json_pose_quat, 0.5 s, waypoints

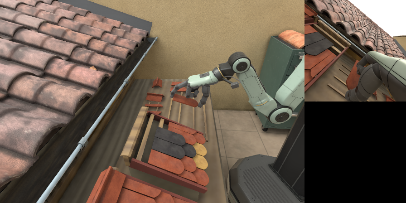R 609 -122 1016, 29 -11 -95, 89 -32 31, 72, tips 18 7 148, 27 50 76, 5 146 146, -13 45 71. Base. Camera 862 491 1468, -10 -83 -55, -98 18 -10
{"arm": {"position": [0.609, -0.122, 1.016], "rotation": [0.128, 0.808, 0.568, 0.090], "gripper": 0.072, "thumb": [0.018, 0.007, 0.148], "index": [0.027, 0.050, 0.076], "middle": [0.005, 0.146, 0.146], "ring": [-0.013, 0.045, 0.071]}, "base": [0.000, 0.000, 0.000]}

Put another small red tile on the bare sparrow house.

{"arm": {"position": [0.682, -0.019, 1.023], "rotation": [0.141, 0.804, 0.569, 0.100], "gripper": 0.057, "thumb": [0.018, 0.012, 0.148], "index": [0.027, 0.050, 0.077], "middle": [0.005, 0.140, 0.148]}}
